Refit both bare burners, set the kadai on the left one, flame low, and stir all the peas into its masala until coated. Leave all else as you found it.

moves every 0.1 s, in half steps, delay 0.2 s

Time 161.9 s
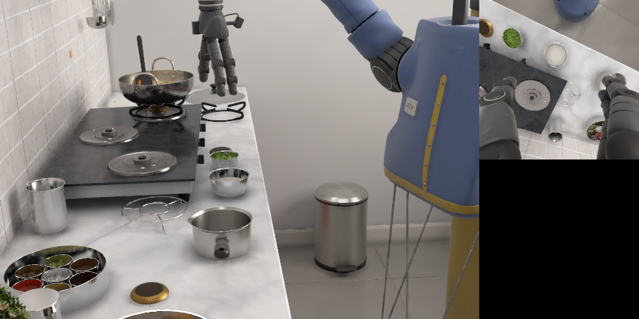C519 R481579658500600499536499407152t500408677i515590678m485590678e529480759

R504498498
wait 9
B501497497
B502490490
B503480481
B505470472
B506461464
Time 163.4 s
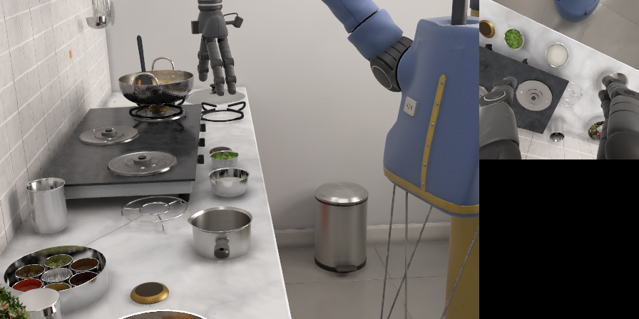C519 R480579661500600500535500406152t500408677i515590678m485590678e529480762

B507454458
B507451454
B507449451
B507449452
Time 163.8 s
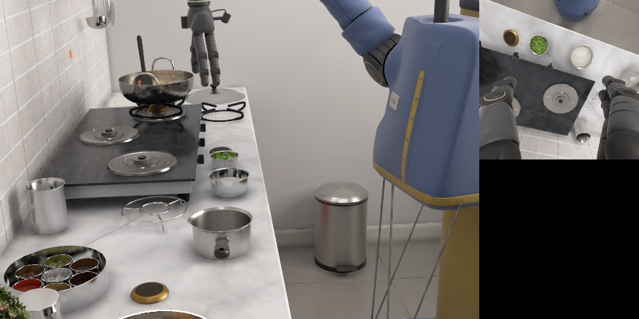C519 R470579694500600499525499403152t500408677i515590678m485590678e530480789

B507451454
B506456459
B506463465
B505472474
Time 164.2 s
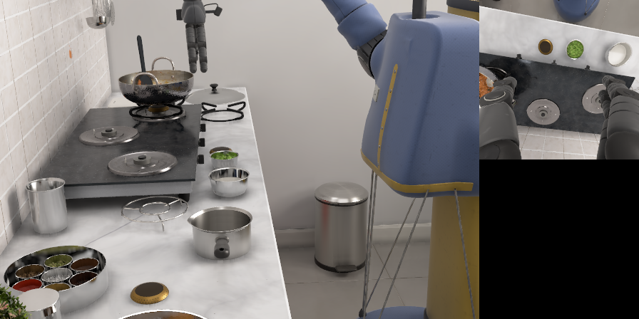C519 R464579739500600499511499401152t500408677i515590678m485590678e537480824

B503482483
B501492492
hold
hold
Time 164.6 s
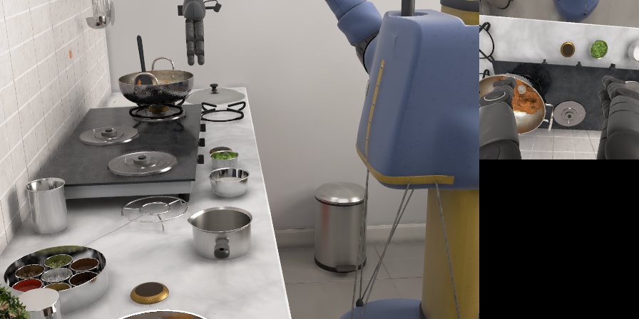C519 R463579765500600499503499400152t500408677i515590678m485590678e542480844

hold
hold
hold
hold
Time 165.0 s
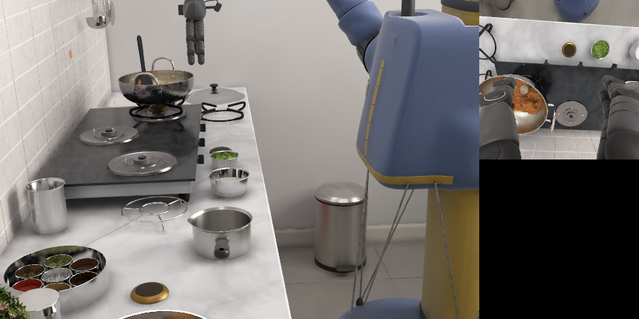C519 R463579766500600499503499400152t500408677i515590678m485590678e543480845

R503496496
hold
hold
R500468496t500504500i500496500m500496500
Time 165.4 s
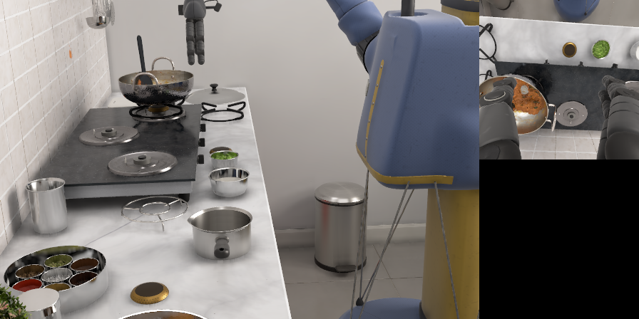C519 R463579766500600499503499400152t500408677i515590678m485590678e543480845

R495446489t500512500i500488500m500488500
R484482468500498500500i500489500m500489500
R476544449502496499500t500510499i500490499m500490499e452516465
R479592446502494499500t500507499i500490499m500490499e437534475
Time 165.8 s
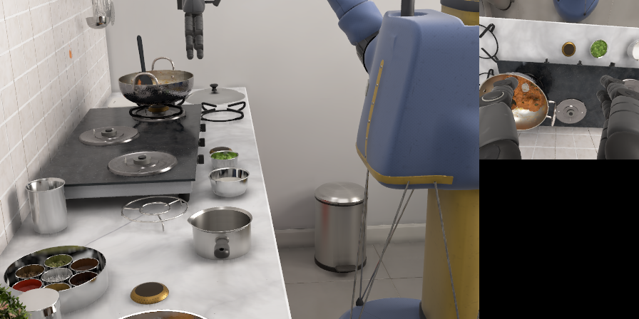C519 R463573766500600499503499400148t500414677i515584679m485584679e544478843

R495612452500492500500t500507500i500489500m500489500e437546494
R521620461498490501500t500506500i500488500m500488500e443552512
R543618469499490503500t500507500i500488500m500488500e451550519
R563612474499492503500t500507500i500488500m500488500e458548524
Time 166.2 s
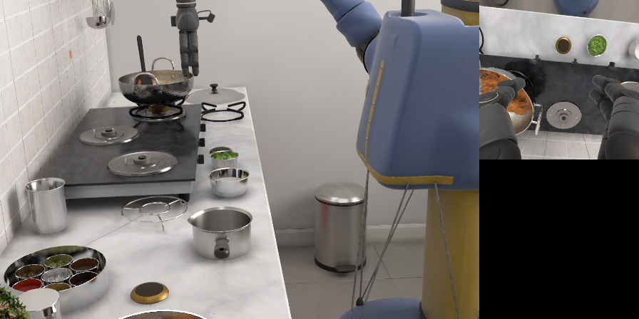C519 R458589755501600500507500400122t500425676i515570678m485570678e533484836

R576608483498492501500t500508500i500488500m500488500e467546529
R577606499498492501500t500508500i500488500m500488500e472546534
R570606511498492501500t500509500i500488495m500488495e470550534
R548606517t500509500i500488490m500488490e464554526
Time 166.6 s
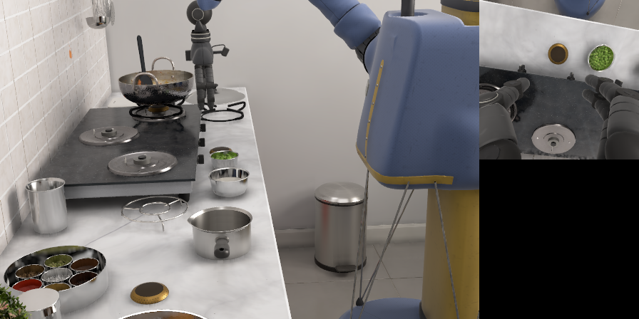C519 R470614750500600501513501401099t500434677i515555678m485555678e524493840

R523602516499498498500t500510500i500493493m500493493e459558517
R509582509t500509500i500496493m500496493e464550508
R504556503t500512493e474536506
R503524501t500511490i500501500m500501500
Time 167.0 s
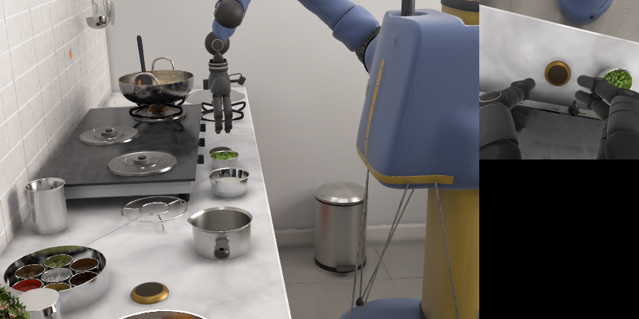C519 R480638753500600500517500401072t500445677i515540670m485540670e517503844

Rt500507500i500495498m500495498
Rt500499501i500500499m500500499
Rt500502496i500500499m500500499
R501498497t500509494i500496499m500496499
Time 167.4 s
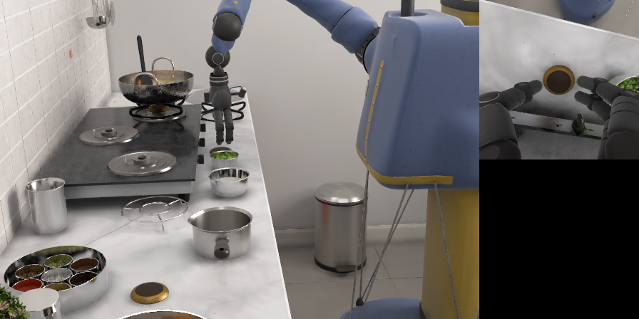C519 R480646754500600500517500401058t500459670i515539667m485539667e513507844

Rt500501495i500501500m500501500
Rt500498497
Ri500503501m500503501
hold
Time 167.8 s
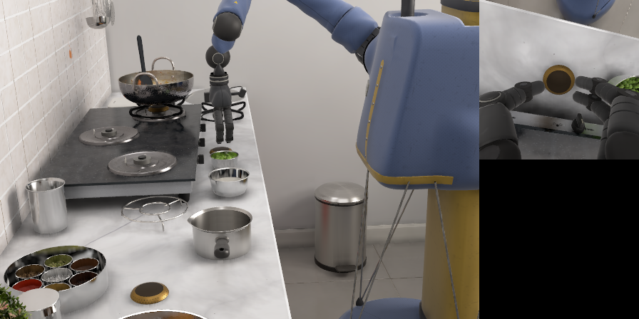C519 R480646754500600500517500401050t500463667i515536666m485536666e513507844

hold
hold
R503496496
hold
hold
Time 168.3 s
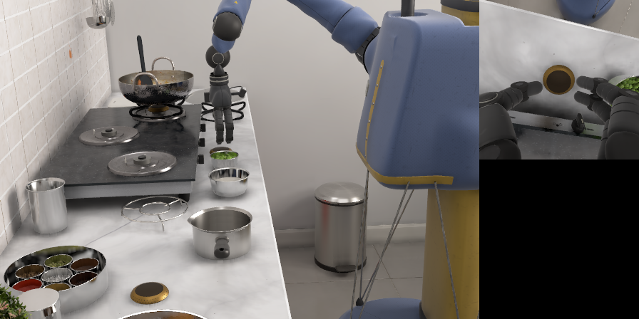C519 R480646754500600500517500401056t500460665i515539667m485539667e513507844

hold
R497518499
R495536498
R495536498
R497524499e480534509
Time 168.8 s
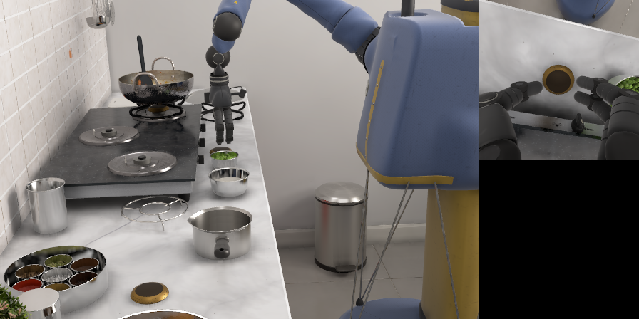C519 R480647754500600500517500401056t500460665i515539667m485539667e512508844

R499514498e482538518
R502512499e484536517
R502510499e489526510
R503510496
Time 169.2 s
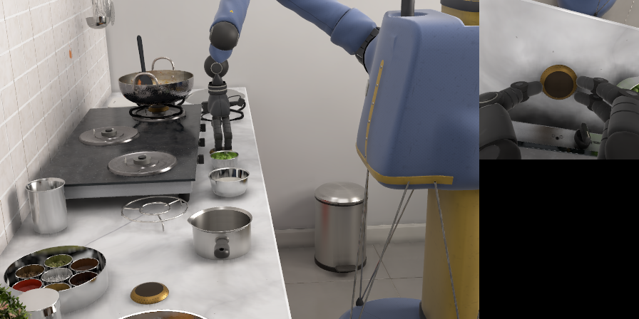C519 R479653754500600500517500401056t500460665i515539667m485539667e508515845

hold
hold
hold
R502502499t500501501
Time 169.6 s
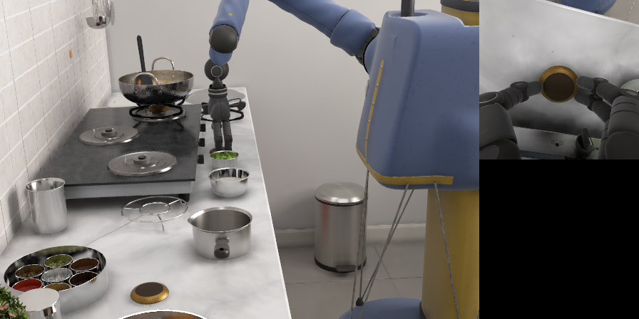C519 R479655754500600500517500401057t500459665i515539667m485539666e506518845

hold
R502502499
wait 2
Rt500505498i500497499m500497499
R504500498
Rt500504499
R502498499m500497500
hold
R504498498
hold
R502498499
R502496499
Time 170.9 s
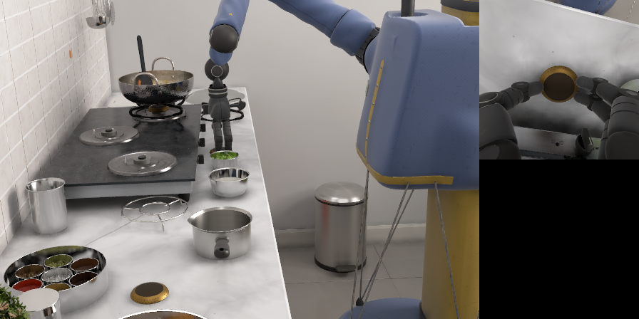C519 R479655754500600500517500401054t500461664i515538666m485538666e506518846

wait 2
R501496497t500504498i500496499m500496498
Rt500505498
Ri500495499m500495499
Rt500506498m500495499
Rt500507498i500494499m500494499
R504492498
R504476498t500508497m500493498
R504454494
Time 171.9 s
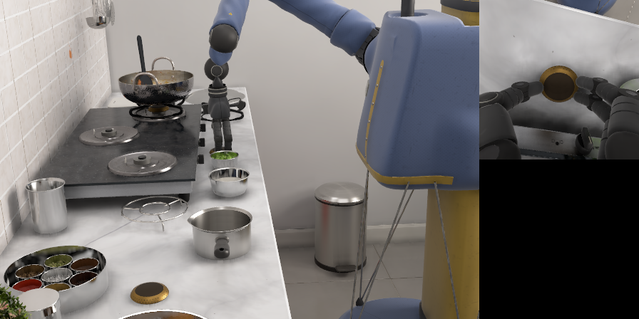C519 R479655754500600500517500401054t500461664i515538666m485538666e506518845

R508432480t500510497i500493498e522462494
R514416460e521452479
R516416428t500511496i500492497m500492497e510452451
R511424402e496458427
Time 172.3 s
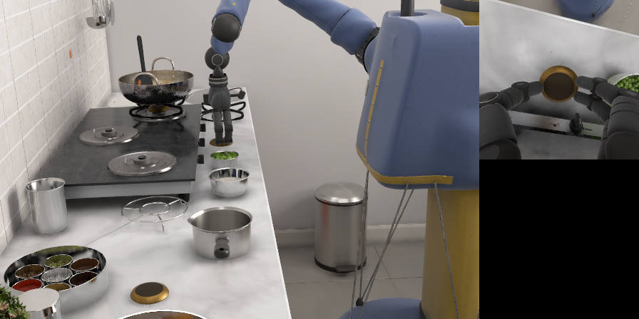C519 R480644751500600500517500401054t500461664i515538666m485538666e510513845

R486434392t500512495i500491497m500491497e486468411
R460438393e485474408
R440444398t500513495i500490497m500490497e482484407
R431450402e482490407
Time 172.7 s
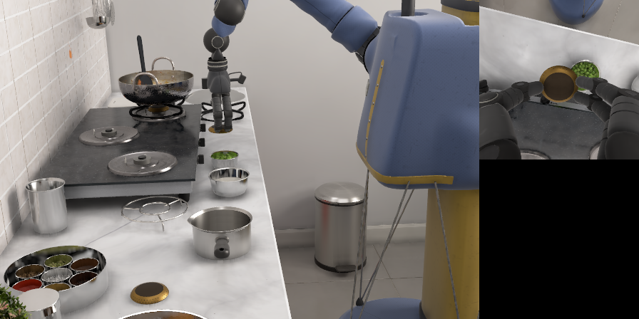C519 R479628731500600501517501401054t500461664i515538666m485538666e510502830

R424458401t500515495i500489497m500489497e479496401
R419464401e480500394
R417472400e480508390
R418478402e481514387
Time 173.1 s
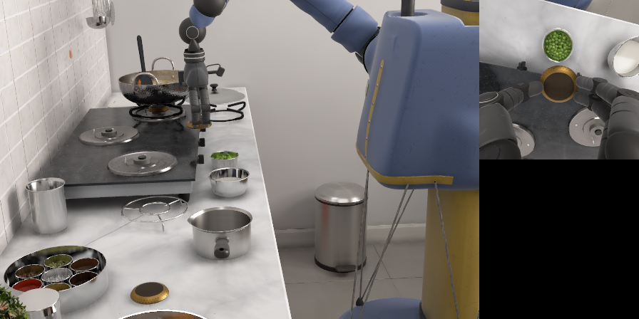C519 R463619710501600500517500401054t500461665i515538666m485538666e507499809

R416484403e483520382
R414490404e486528378
R421500409e486538383
R428510419e488542391
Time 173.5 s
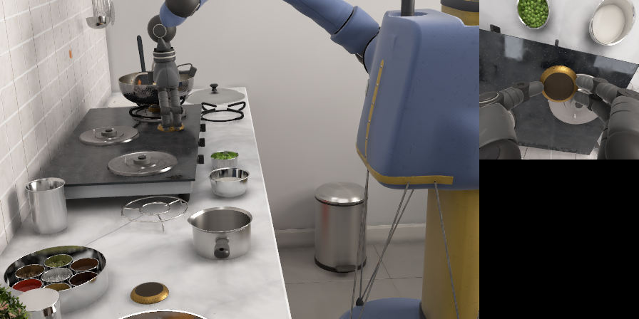C519 R444615689501600500517500401054t500461665i515538666m485538666e503501783

R446524439
R462534458
R479542479
R491542491
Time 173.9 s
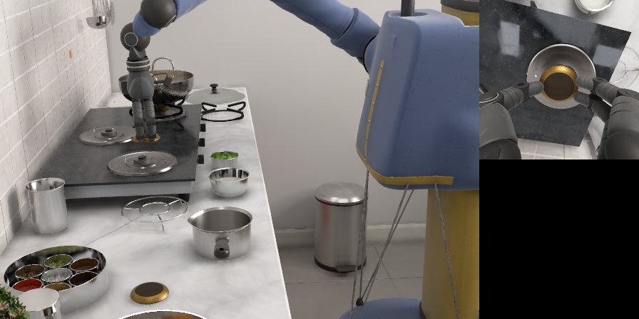C519 R430618673501600500517500401054t500461665i515538666m485538666e501509760

R499524498
R502506499
hold
hold
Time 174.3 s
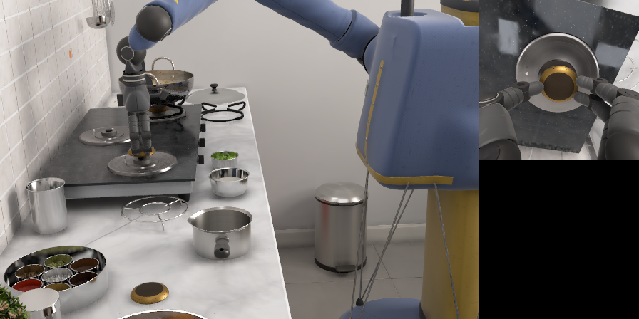C519 R428625671501600500517500401054t500461665i515538666m485538666e498515756

hold
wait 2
R503498501
hold
R503496501
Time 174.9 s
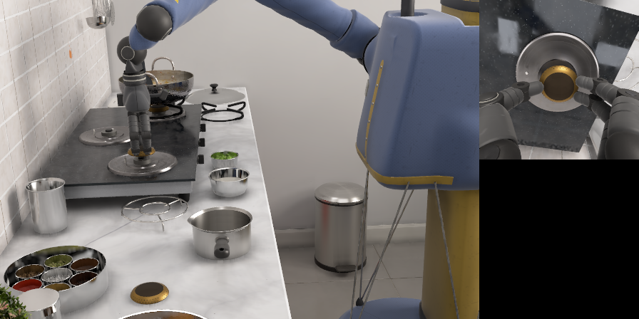C519 R428625671500600500517500401054t500461665i515538666m485538666e498515756

hold
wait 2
R502500499
R501504502
R501506502
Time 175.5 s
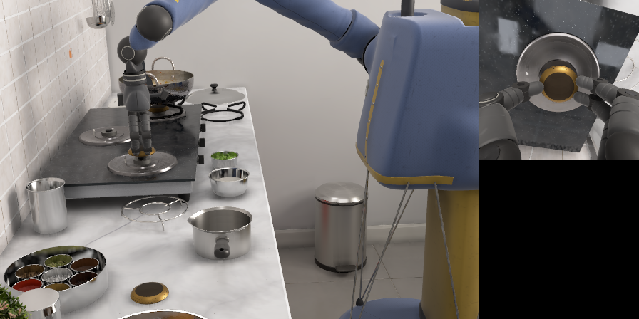C519 R428625671500600500517500401054t500461665i515538666m485538666e498515757

R501506502
R503506501
R503506501
R502506499
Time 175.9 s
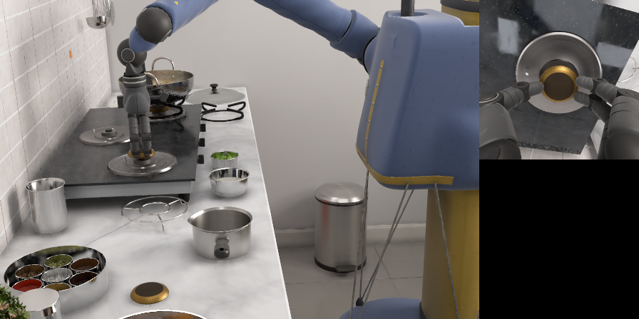C519 R428627671500600500517500401054t500461665i515538666m485538666e497516757

R502506499
R502508499
R502508499
R502504499
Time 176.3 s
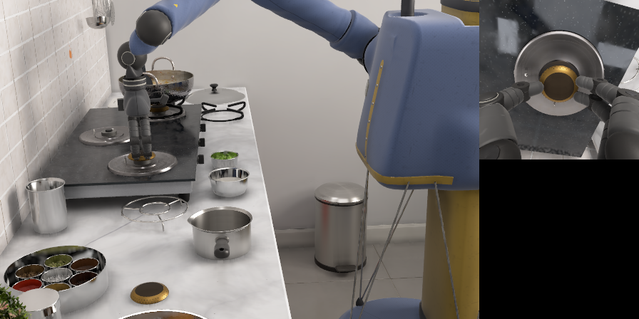C519 R428629672500600500517500401054t500461665i515538666m485538666e497517757

R502496499
hold
hold
hold
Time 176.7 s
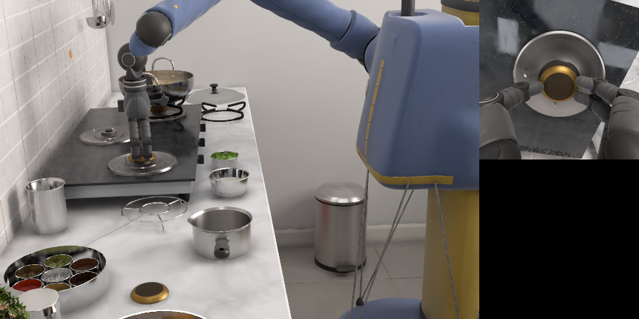C519 R428630672500600500517500401054t500461665i515538666m485538666e496517757

hold
hold
R502498499t500508497i500494498m500494498
Rt500500499i500499500m500499500
Rt500498503i500502503m500502503
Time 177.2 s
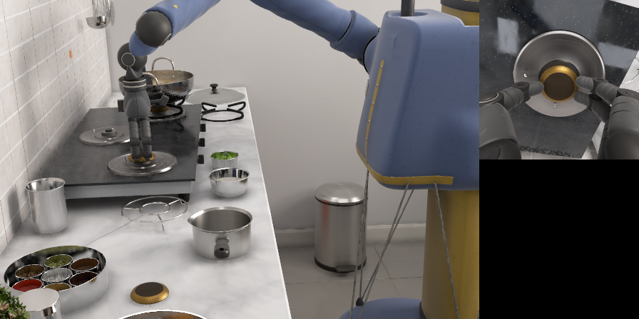C519 R428630672500600500517500401054t500461665i515538666m485538666e496517757

Rt500498505i500503505m500503505
Rt500496508i500504507m500505507
Rt500495509i500507509m500507509
Rt500488508i500511507m500510507
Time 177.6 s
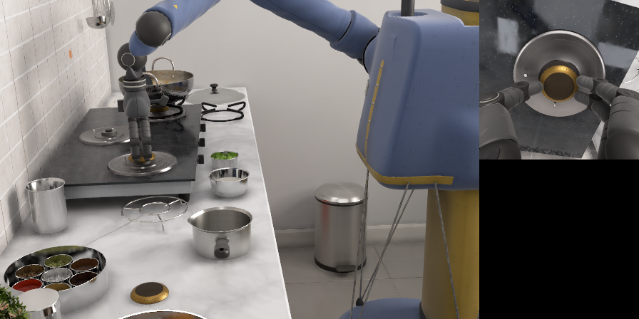C519 R428629672500600500517500401058t500460667i515540669m485540669e496517757

Rt500488505i500510504m500509504
Rt500492501i500505501
Ri500502500
Rt500500499
